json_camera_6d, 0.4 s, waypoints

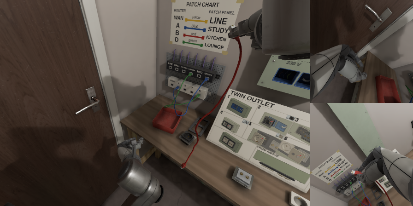R 197 -159 315, -20 -27 94, 98 -11 17, 3, tips 16 35 134, 18 59 136, 7 49 68, -11 47 60. L -81 167 628, 40 -21 89, 90 -11 -43, 12, tips 15 -30 135, 16 -70 136, 7 -47 80, -11 -44 71. Base. Head 19 37. Camera 1429, 0 -80 -60
{"right": {"position": [0.197, -0.159, 0.315], "rotation": [-0.061, -0.958, -0.282, 0.978, -0.114, 0.173], "gripper": 0.003, "thumb": [0.016, 0.035, 0.134], "index": [0.018, 0.059, 0.136], "middle": [0.007, 0.049, 0.068], "ring": [-0.011, 0.047, 0.060]}, "left": {"position": [-0.081, 0.167, 0.628], "rotation": [-0.185, -0.972, -0.144, 0.896, -0.107, -0.430], "gripper": 0.012, "thumb": [0.015, -0.030, 0.135], "index": [0.016, -0.070, 0.136], "middle": [0.007, -0.047, 0.080], "ring": [-0.011, -0.044, 0.071]}, "base": [0.000, 0.000, 0.000], "head": [0.331, 0.642]}

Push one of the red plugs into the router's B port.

{"right": {"position": [0.197, -0.159, 0.315], "rotation": [-0.064, -0.958, -0.280, 0.976, -0.119, 0.183], "gripper": 0.000, "thumb": [0.016, 0.052, 0.128], "index": [0.020, 0.043, 0.129], "middle": [0.007, 0.049, 0.068], "ring": [-0.011, 0.046, 0.059]}, "left": {"position": [-0.081, 0.167, 0.628], "rotation": [-0.184, -0.972, -0.145, 0.897, -0.106, -0.430], "gripper": 0.012, "thumb": [0.015, -0.030, 0.134], "index": [0.016, -0.071, 0.136], "middle": [0.007, -0.047, 0.080], "ring": [-0.011, -0.044, 0.071]}, "base": [0.000, 0.000, 0.000], "head": [0.330, 0.642]}
